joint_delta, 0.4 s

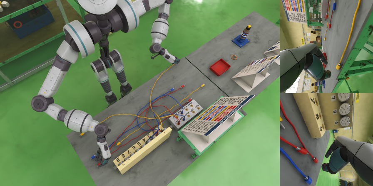R joints 26 59 -40 106 -3 -72 32, 625 -531 65, 7 -71 -70, 100 3 6, 14, tips 21 34 153, 23 82 155, 9 54 93. L joints -40 73 -10 136 -29 -84 54, 298 527 68, 7 79 -61, -100 4 -7, 14, tips 22 -34 153, 23 -82 155, 9 -54 93. Torso joints 563. Base. Camera 1021 -468 1580, -38 30 -88, 62 78 0

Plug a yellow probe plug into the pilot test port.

R521474468493421433492500t500500500i500499499m500500500 L496503505503499498504500t500501500i500500501m500500500 T498 B500500500
